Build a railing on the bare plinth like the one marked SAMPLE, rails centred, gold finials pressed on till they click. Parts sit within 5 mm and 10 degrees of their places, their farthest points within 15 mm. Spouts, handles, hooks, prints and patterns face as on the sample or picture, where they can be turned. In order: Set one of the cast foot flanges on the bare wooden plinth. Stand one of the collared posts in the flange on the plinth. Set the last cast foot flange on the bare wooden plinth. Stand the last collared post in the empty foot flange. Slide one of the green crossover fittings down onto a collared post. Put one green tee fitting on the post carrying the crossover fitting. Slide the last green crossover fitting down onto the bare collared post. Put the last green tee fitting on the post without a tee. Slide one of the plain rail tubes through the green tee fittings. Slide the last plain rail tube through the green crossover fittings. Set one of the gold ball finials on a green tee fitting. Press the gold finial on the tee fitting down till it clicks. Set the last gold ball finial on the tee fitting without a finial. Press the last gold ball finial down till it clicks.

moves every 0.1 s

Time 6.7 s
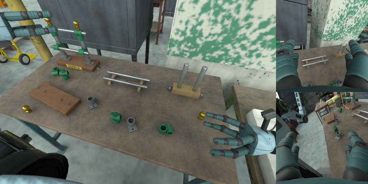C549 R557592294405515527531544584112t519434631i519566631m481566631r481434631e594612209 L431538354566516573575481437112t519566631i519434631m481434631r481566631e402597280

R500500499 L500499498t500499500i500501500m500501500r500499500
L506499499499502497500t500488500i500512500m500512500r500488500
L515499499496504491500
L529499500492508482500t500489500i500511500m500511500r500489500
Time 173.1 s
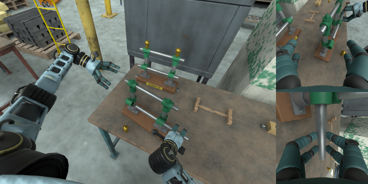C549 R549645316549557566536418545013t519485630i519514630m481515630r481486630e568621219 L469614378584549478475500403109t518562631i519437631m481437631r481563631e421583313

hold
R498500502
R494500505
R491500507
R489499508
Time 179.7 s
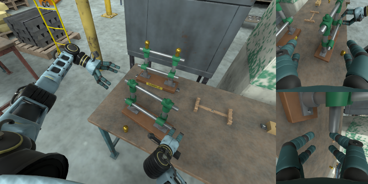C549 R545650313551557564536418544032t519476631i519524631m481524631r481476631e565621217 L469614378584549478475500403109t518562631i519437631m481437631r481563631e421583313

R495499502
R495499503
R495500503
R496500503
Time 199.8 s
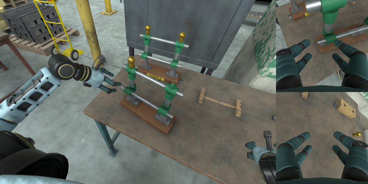C549 R627633294561563548579448468051t519466631i519533631m481534631r481467631e591609192 L473604358556571542557503418051t519534631i519466631m481467631r481534631e395588280

R500511499
hold
hold
hold
R510501497502503501500
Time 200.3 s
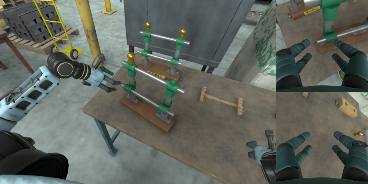C549 R627631294561563548579448468051t519466631i519533631m481534631r481467631e591610192 L473602358556571542557503418051t519534631i519466631m481467631r481534631e395588280

R523500495504506503500
R540500492507509505500
R553500490509512506500e506497501 L500500499
R562500488510514507500e508497503
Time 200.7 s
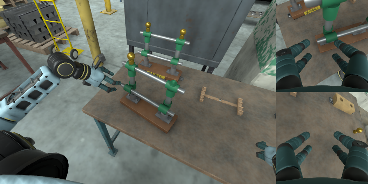C549 R635632293562563547579452461051t519466631i519533631m481534631r481467631e592610192 L473603358556571542557503418051t519534631i519466631m481467631r481534631e395588280

R566499487511516508500e510497507
R567499487512516508500e510498511
R568499487512517508500e511498515
R568498487512517508500e512497518
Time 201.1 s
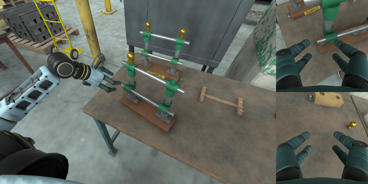C548 R660632288564564543573468440051t519466631i519533631m481534631r481467631e595609195 L473603358556571542557503418051t519534631i519466631m481467631r481534631e395588280

R568498487512517508500e514495521
R567498487512517508500e516494524
R567499487512517508500e518492527
R566499487512517508500e520489529
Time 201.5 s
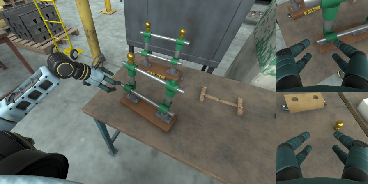C548 R682632285565565539562484423051t519466631i519533631m481534631r481467631e600607203 L473603358556571542557503418051t519534631i519466631m481467631r481534631e395588280

R563498488511517507500
R553498489510514506500
R540498492507511505500
R523499495
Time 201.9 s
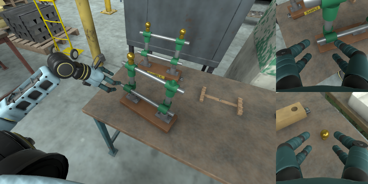C549 R701632281566566536549498413051t519466631i519533631m481534631r481467631e606603212 L473603358556571542557503418051t519534631i519466631m481467631r481534631e394588280

R511498497502503501500
hold
hold
hold
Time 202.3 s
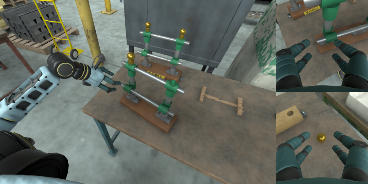C549 R704631281566566536547500412051t519466631i519533631m481534631r481467631e607601214 L473603358556571542557503418051t519534631i519466631m481467631r481534631e395588280

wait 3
R499499500
hold
hold
R505505503
R511511507
R518517511500501499500
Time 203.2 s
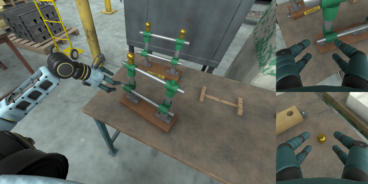C548 R705632281566566536547500412051t519466631i519533631m481534631r481467631e608601216 L473603358556571542557503418051t519534631i519466631m481467631r481534631e395588280

R520520512
R519519511
R516515508
R510509504
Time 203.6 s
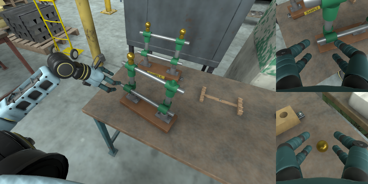C549 R712639285567565535546500411051t519466631i519533631m481534631r481467631e611596225 L473603358556571542557503418051t519534631i519466631m481467631r481534631e394588280

hold
hold
hold
hold
Rm500488500r500512500
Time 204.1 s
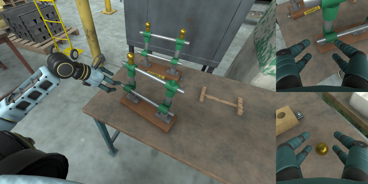C549 R713640286567565535546500411051t519466631i519533631m481534631r481467631e612594227 L473603358556571542557503418051t519534631i519466631m481467631r481534631e395588280

Rm500483497r500517497
Rm500482496r500518496
Rm500483495r500517495
Rm500483494r500517494
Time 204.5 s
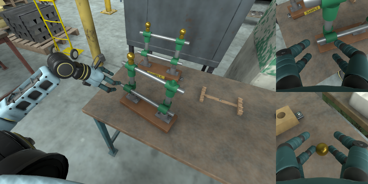C549 R713640286567565535546500411051t519466631i519533631m481522630r481478630e612594227 L473603358556571542557503418051t519534631i519466631m481467631r481534631e395588280

hold
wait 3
R496494500500499500500
R492488502500498500500
R479482506500494500500
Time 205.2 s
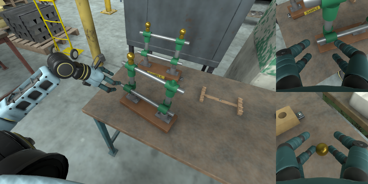C549 R712639286567565535547500412051t519466631i519533631m481521630r481479630e611595226 L473603358556571542557503418051t519534631i519466631m481467631r481534631e394588280

R466479511500491500500
R451476515500487500500e487520469
R443474518501485500500e487518468
R438472519501483500500e488514469
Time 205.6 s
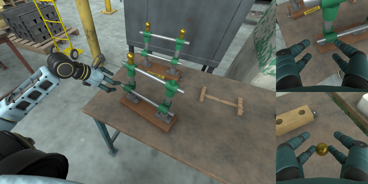C549 R699632291562565543557499418051t519466631i519533631m481521630r481479630e607601217 L473603358556571542557503418051t519534631i519466631m481467631r481534631e394588280

R436473519500482500500e489511473
R436473518500482500500
R436473518500482501500
R436472517500481501500
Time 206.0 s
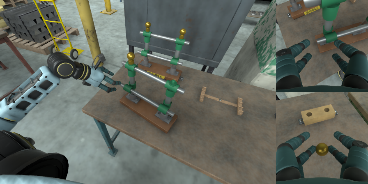C549 R681624297555565553570499429051t519466631i519533631m481521630r481479630e604605208 L473603358556571542557503418051t519534631i519466631m481467631r481534631e395588280

R436472517500481501500
R436472516500481501500e498500488
R437472515500481501500e500498491
R437472514500481501500e502497493
